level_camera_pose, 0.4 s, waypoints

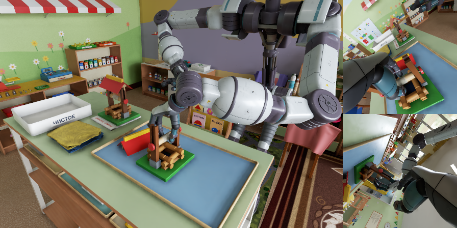R -7 316 942, -64 0 -77, 77 -1 -64, 39, tips 21 28 153, 30 88 154, 5 88 154. L -20 434 687, 1 100 -1, 78 -1 -63, 36, tips 21 -29 153, 30 -86 155, 6 -86 155. Camera 563, 0 44 90, 100 -1 0
R498579485436500423577499436039t500500500i500500500m500500500 L495609422501600499578499437036t500500500i500500500m500500500

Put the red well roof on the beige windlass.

R498579485436501423577499436039t500499500 L494601423500600500578500437034t500498500i500502500m500502500
